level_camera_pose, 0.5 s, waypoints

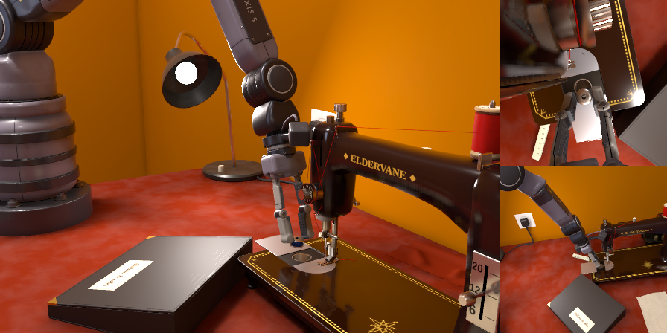R 61 267 677, 18 93 -31, -86 0 -50, 20. Camera 1093, 0 26 97, 100 0 0
R515567419518593469414500450020

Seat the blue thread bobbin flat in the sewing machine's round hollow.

R517568418518593469414500450014
